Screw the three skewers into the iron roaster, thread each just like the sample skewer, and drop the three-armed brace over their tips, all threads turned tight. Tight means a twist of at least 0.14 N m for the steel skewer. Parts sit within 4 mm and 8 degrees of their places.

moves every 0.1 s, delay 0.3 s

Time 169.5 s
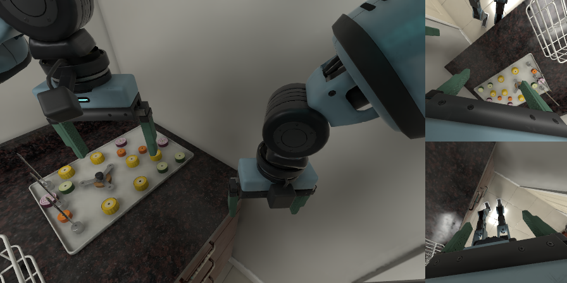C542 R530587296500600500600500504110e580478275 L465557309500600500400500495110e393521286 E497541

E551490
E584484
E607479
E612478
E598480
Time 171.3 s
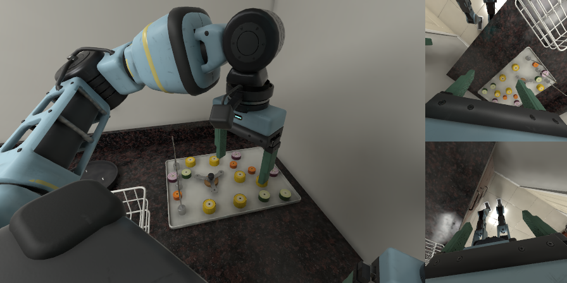C534 R567590265500600500582500443110e593480218 L516562323498600499445500583070e446528342 E535534

L477506529500542503500e477499495
L477506529500542503500e478501495
L476507529501542503500e480507497
L476506529501542503500e479504495
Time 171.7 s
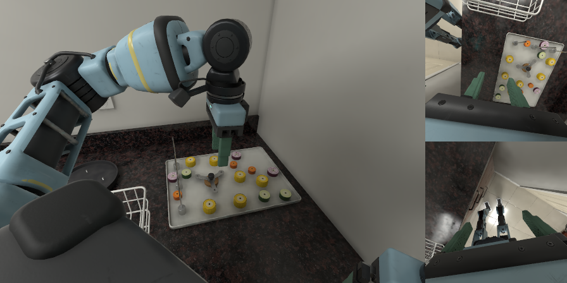C534 R567590266500600500582500443110e593480218 L507564335494600500497500600050e435528341 E535534

L477506529502542502500e478503494
L477504529502542502500e478506494
L477507529502542502500e479511494
L477506530503542501500
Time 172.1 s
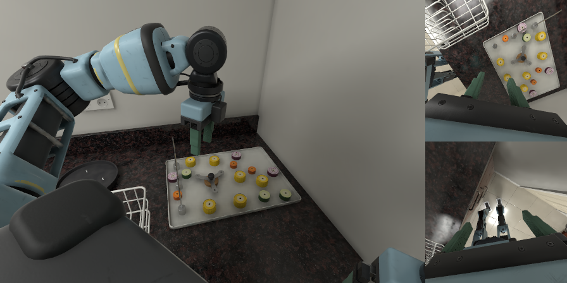C534 R567590266500600500582500443110e593480218 L497567347492600506557500582050e425530338 E535534

L477506529503542501500
L476507529503542501500
L477505529504541500500
L478506527504540500500
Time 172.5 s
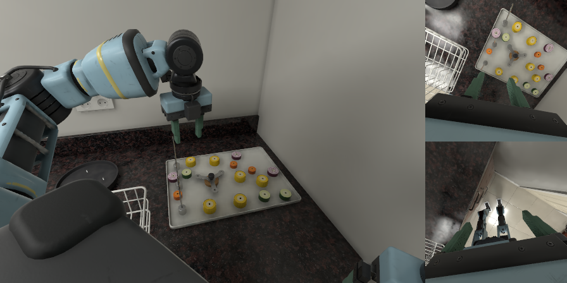C534 R567590266500600500582500443110e593480219 L485570362497599514597500525050e416535336 E535534

L483511522503532500500
L488517516502523500500
L493518509501513500500
L497516503501505500500
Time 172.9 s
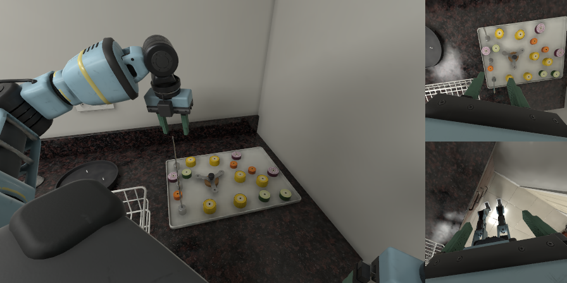C534 R567590266500600500582500443110e593480219 L477573372505598518597500477050e407540331 E535534

L500510500
L500503500500500500500
hold
hold
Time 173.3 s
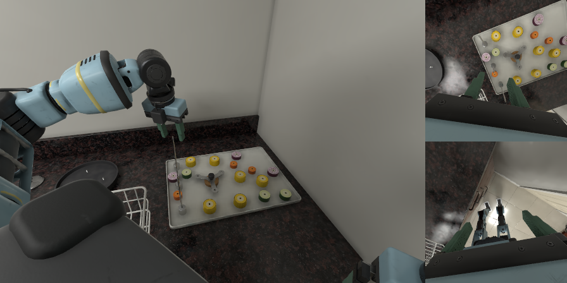C534 R567590266500600500582500443110e593480219 L475580374507598518594500465050e404543330 E535534

hold
L499510500495500502472
L498520500491500503500e507499505
L498528501488500504500
L498531501489500504500
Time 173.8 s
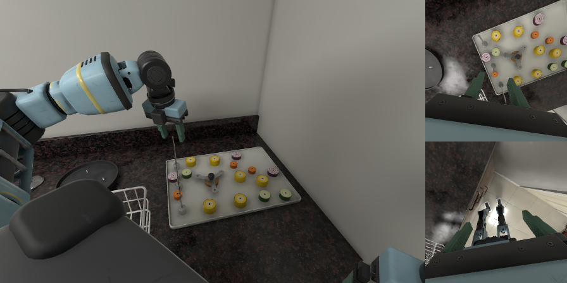C534 R567590266500600500582500443110e593480219 L475581375506599515594500465041e405543330 E535534

L498535500493500503500
L499536499
L500536499
L500534500
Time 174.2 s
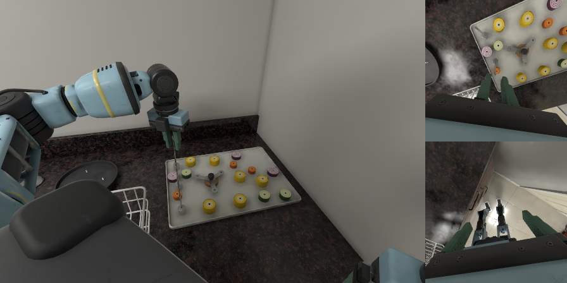C534 R567590265500600500582500443110e593480218 L474593374500600501594500465022e408545332 E535534

L500526500
L500516500
L500507500
hold
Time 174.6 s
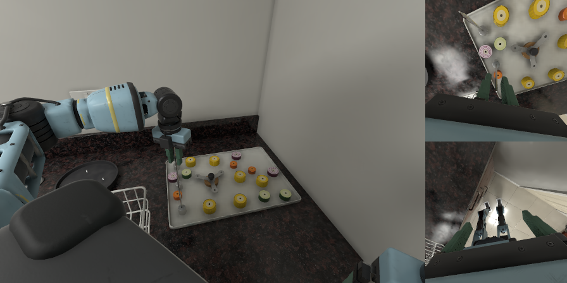C534 R567590265500600500582500443110e593480218 L474609374500600500594500465022e409549333 E535534

hold
L500500500500500500478
hold
hold
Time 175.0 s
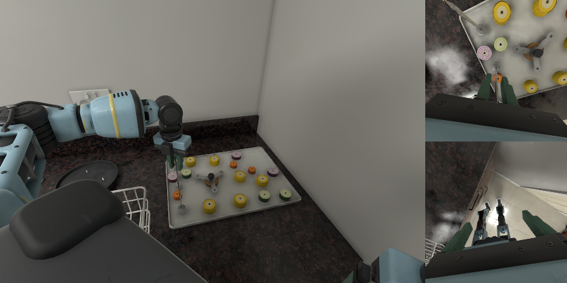C534 R567590265500600500582500443110e593480218 L474611374500600500594500465022e409549333 E535534

hold
hold
hold
L500487500
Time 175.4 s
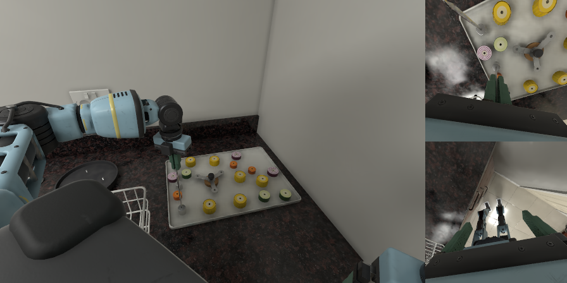C534 R567590265500600500582500443110e593480218 L474611374500600500594500465004e408549333 E535534

L499475501500498500500
L495470501500492500500e496489497
L489472502499485500500
L481482503500473500500
L474494505500463500500
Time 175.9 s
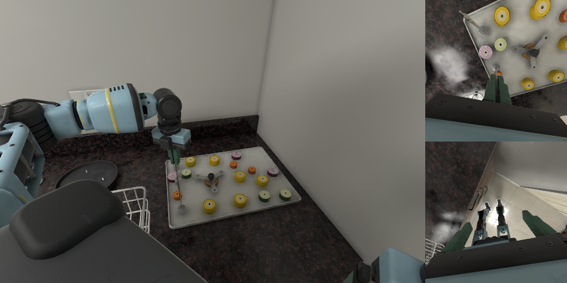C534 R567590266500600500582500443110e593480218 L472601375500600500596500473004e408547332 E535534

L471499506500458500500
L471498506500457500500
L471498505499457501500
L472499505499458501500
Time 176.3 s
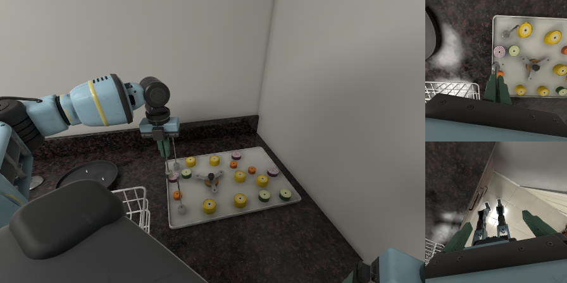C534 R567590266500600500582500443110e593480218 L463598377500600500598500521004e402546328 E535534

L472499505500458500500
L471499506500457500500
L471498506500457500500
L471498505500457500500
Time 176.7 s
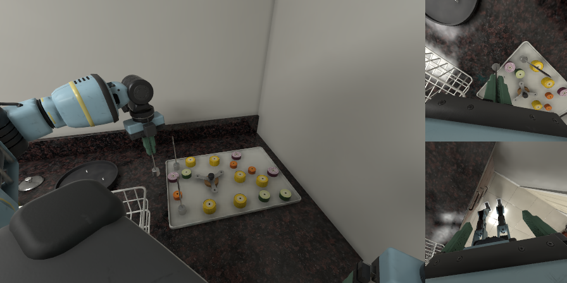C534 R567590266500600500582500443110e593480218 L450597379500600500565500576004e396548323 E535534

L471499505500457501500
L471499506500457501500
L471498506500457500500
L471498505500457500500
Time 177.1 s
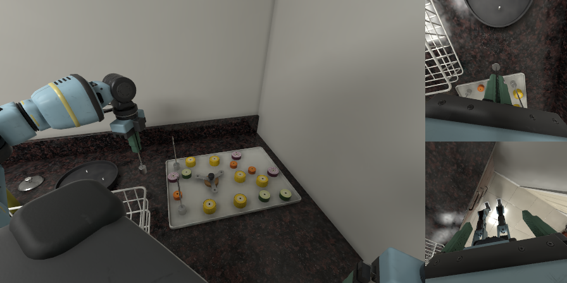C534 R567590266500600500582500443110e593480218 L437597381500600500505500600004e392548319 E535534

L471499505500458500500
L471499505500458500500
L472498506500457500500
L471498506500457500500
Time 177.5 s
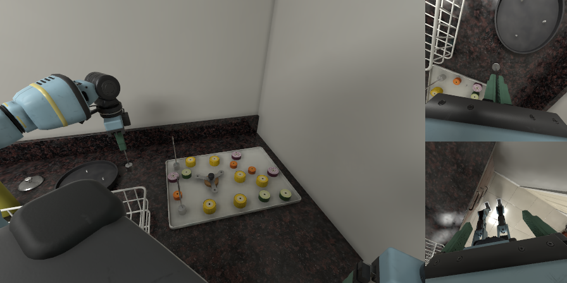C534 R567590266500600500582500443110e593480218 L423597384500600500437500578004e388549315 E535534

L471499506500457500500
L471499505500457500500
L471498505500457500500
L471498506500457500500
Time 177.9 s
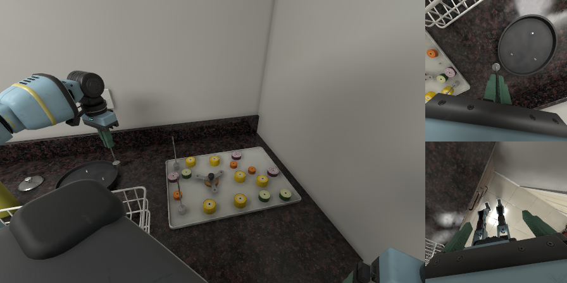C534 R567590266500600500582500443110e593480218 L410596387500600500403500523004e387549313 E535534

L471499506500458501500
L471499506500457501500
L471498505500457500500
L471498505500457500500
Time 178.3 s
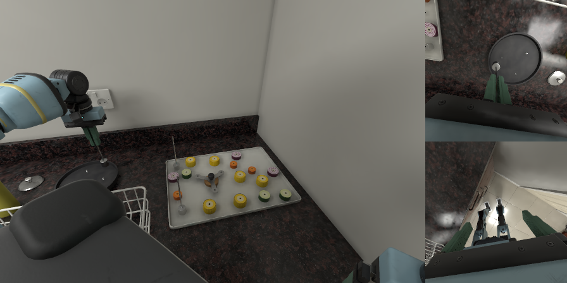C534 R567590266500600500582500443110e593480218 L399596389500600500406500467004e386549313 E535534

L471499506500457500500
L471499506500458500500
L472498506500458500500
L473499505500459501500
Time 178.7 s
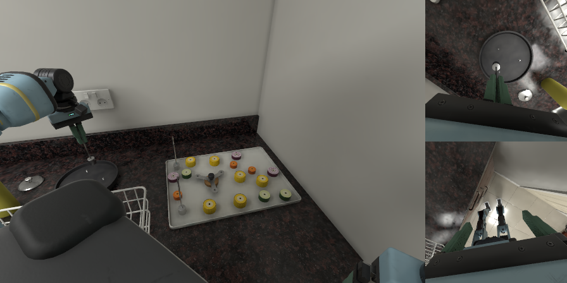C534 R567590266500600500582500443110e593480218 L386595391500600500446500416004e388548314 E535534

L478506504500467501500
L483513504500476500500
L491517502500486500500
L497516501
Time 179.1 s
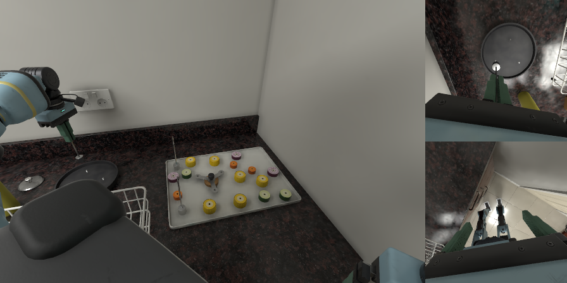C534 R567590266500600500582500443110e593480218 L375596393500600500502500400004e391548318 E535534

L499510500
L500503499
hold
hold
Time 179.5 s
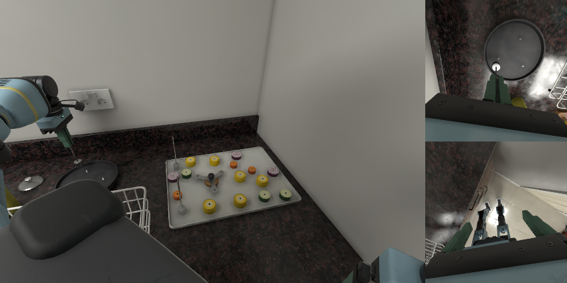C534 R567590266500600500582500443110e593480218 L372602394500600500514500401004e392549319 E535534

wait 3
L500498500
hold
hold
L500500500500499500500
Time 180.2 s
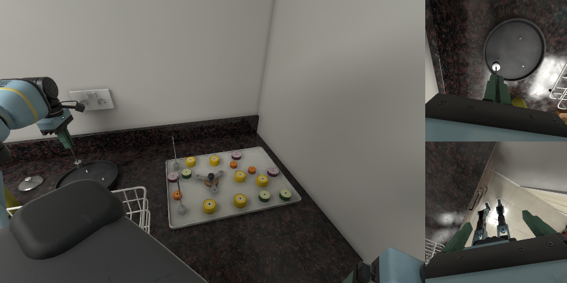C534 R567590266500600500582500443110e593480218 L372602394500600500514500401004e392549319 E535534

hold
hold
L502500500
L504502500
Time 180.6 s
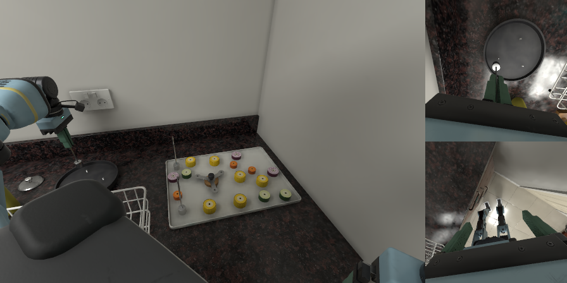C534 R567590266500600500582500443110e593480218 L372602394500600500515500401004e392549319 E535534

L505503499
L505502499
L505502499
L505502499
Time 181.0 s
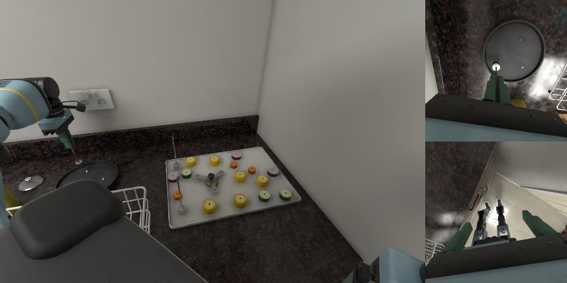C534 R567590266500600500582500443110e593480218 L374603394500600500515500401004e391549318 E535534

L505503499
L504504499
L503504499
L503504500
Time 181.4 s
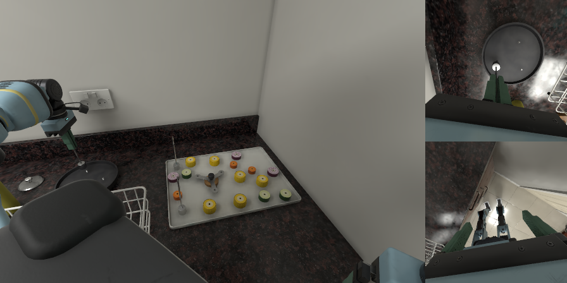C534 R567590266500600500582500443110e593480218 L376604393500600500515500401004e390550317 E535534

L502504500500505500500
L501503500500512500500
L500502500500516500500
L500502500500518500500
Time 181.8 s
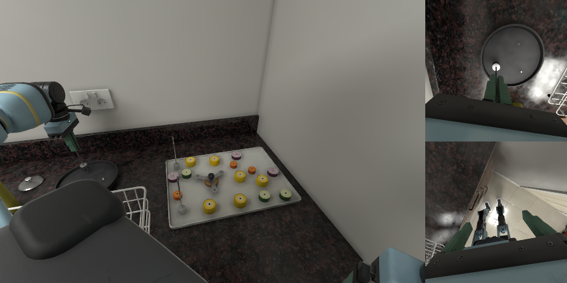C534 R567590266500600500582500443110e593480218 L377606393500600500509500400004e390550317 E535534

L500503500500517500500
L500504501500513500500
L500505501500510500500
L500505500500510500500
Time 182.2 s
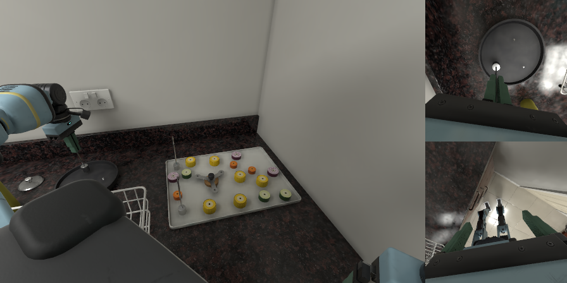C534 R567590266500600500582500443110e593480218 L377607393500600500486500401004e390550317 E535534

L500500500500500500500
L500499500500495500500
hold
hold
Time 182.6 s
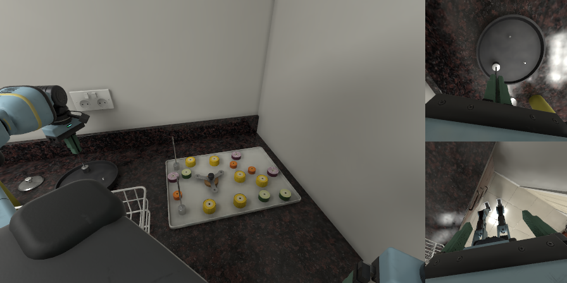C534 R567590266500600500582500443110e593480219 L377608393500600500477500403004e390550317 E535534

hold
hold
L499499500501522500500
L499499501501545500500
L500499501501553501500
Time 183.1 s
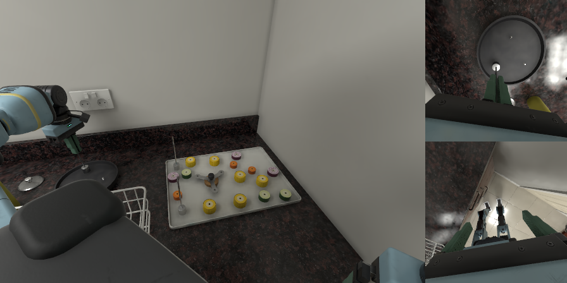C534 R567590266500600500582500443110e593480218 L377608393500600500475500403004e390550317 E535534

L500499501501554500500
L500499501501554500500
L501499501501555500500
L501499501501555500500
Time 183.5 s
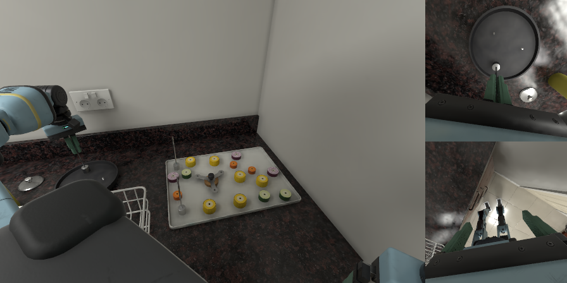C534 R567590266500600500582500443110e593480218 L377608393500600499419500442004e390550317 E535534

L501499501501554500500
L501499501501554500500
L502499501501555499500
L502499501501555499500
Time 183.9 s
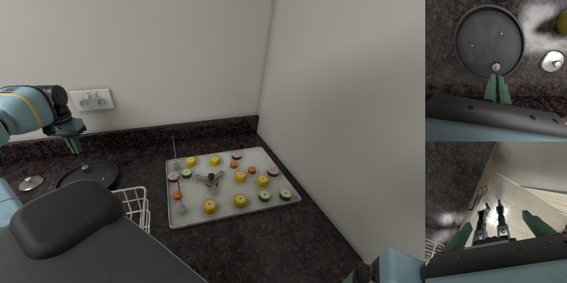C534 R567590266500600500582500443110e593480218 L377609393500600499404500529004e390550317 E535534

L502499500501554499500
L502499500501554499500
L502499500501555499500
L502499499500554499500
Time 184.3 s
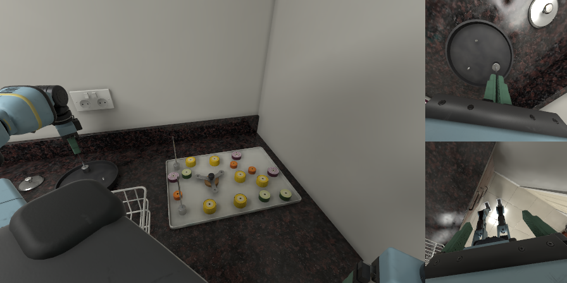C534 R567590266500600500582500443110e593480218 L377609393499600500457500590004e390550317 E535534

L502499499500554499500
L502499499500555499500
L502499499500554499500
L502499498500554499500
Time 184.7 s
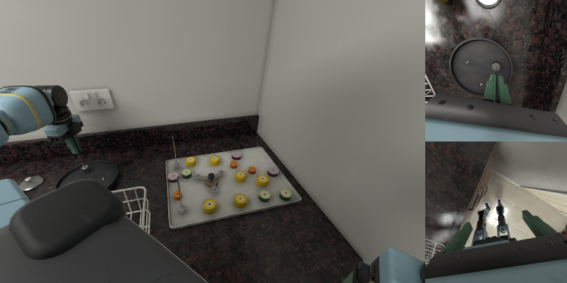C534 R567590266500600500582500443110e593480218 L377609393499600500527500596004e390550317 E535534

L501499498500551499500
L501499498500532500500
L501499498500511500500
hold
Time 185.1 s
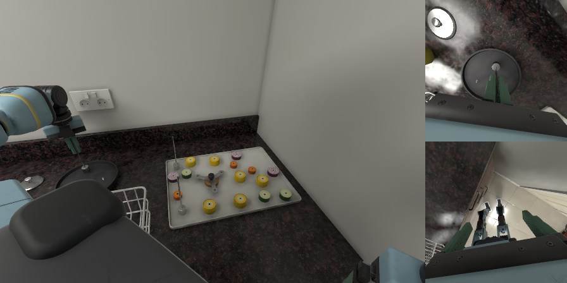C534 R567590265500600500582500443110e593480218 L377609393500600500588500548004e390550316 E535534

hold
L500499499
hold
hold
hold
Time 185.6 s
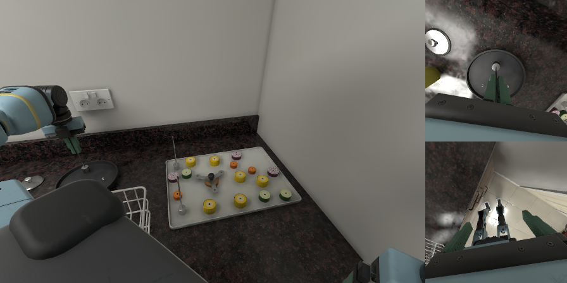C534 R567590265500600500582500443110e593480218 L377609393500600500592500539004e390550316 E535534

L500499500500500500500
hold
hold
R500499500
L500500500500500500511
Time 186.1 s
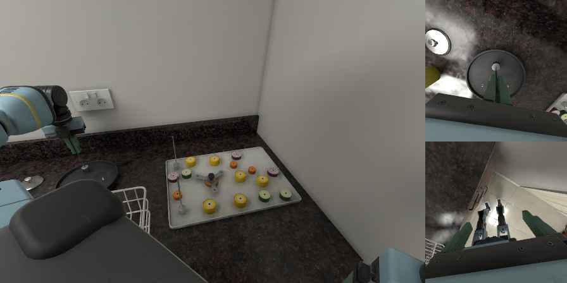C534 R567590266500600500582500443110e593480218 L377609393500600500592500539004e390550317 E535534

hold
hold
hold
L500500500500494500500
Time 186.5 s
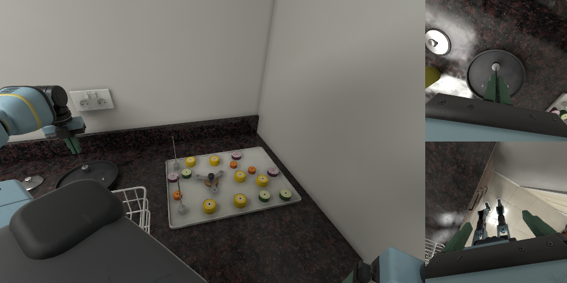C534 R567590266500600500582500443110e593480218 L377609393500600500592500539015e390550317 E535534

L501500499500473499500
L501500498500453499500
L500499499500444500500
L500499500500443500500
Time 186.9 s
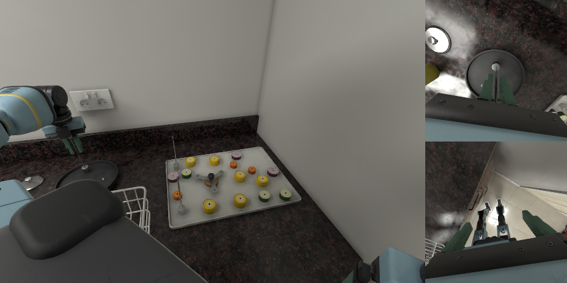C534 R567590266500600500582500443110e593480218 L377609393500600500578500562015e390550317 E535534

L500500500500443500500
L500500500500443500500
L500500500500442499500
L500500500499442499500
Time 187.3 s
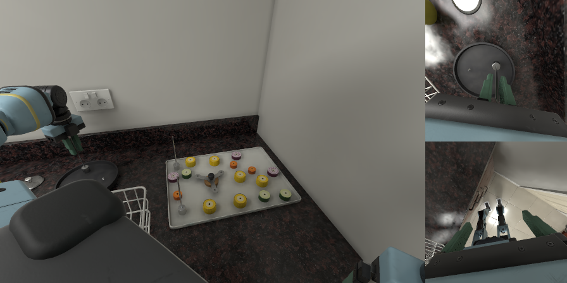C534 R567590266500600500582500443110e593480218 L377609393500600500504500600015e389550316 E535534

L500500500499443500500
L500500501500443500500
L499500500500443500500
L500500500500443500500
